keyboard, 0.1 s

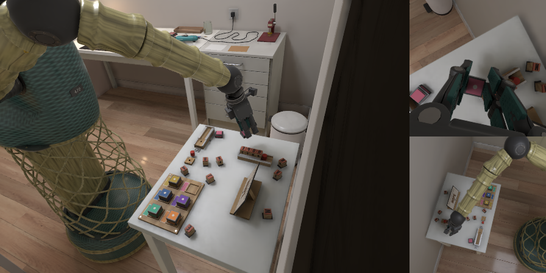R 108 573 718, 30 95 10, 33 0 -94, 31. Base. Camera 1427, -6 64 77, 100 10 0

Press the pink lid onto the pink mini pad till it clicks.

> a8 f3 w12 e4 x12
